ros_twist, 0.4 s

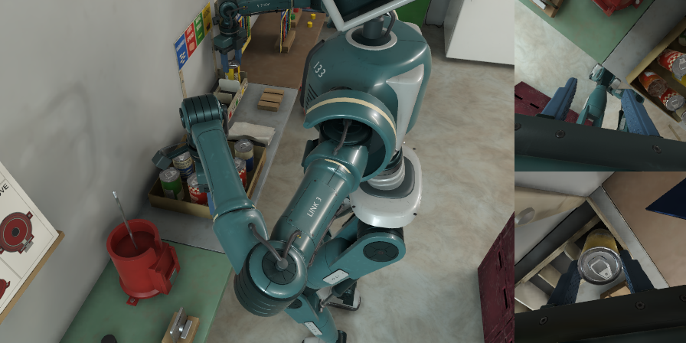R 471 -415 902, 1 0 -100, -46 -89 0, 53. L 294 296 1045, 1 0 -100, 40 -92 0, 61. Base. Camera 50 829 1692, 19 -68 -71, -97 -24 -3

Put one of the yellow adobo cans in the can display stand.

right_twist: {linear: {x: 0.000, y: 0.000, z: -0.007}, angular: {x: 0.00, y: 0.00, z: 0.00}}
right_gripper: {position: 0.068}
left_twist: {linear: {x: 0.000, y: 0.000, z: 0.000}, angular: {x: 0.00, y: 0.00, z: 0.00}}
left_gripper: {position: 0.061}
cmd_vel: {linear: {x: 0.000, y: 0.000}, angular: {z: 0.000}}
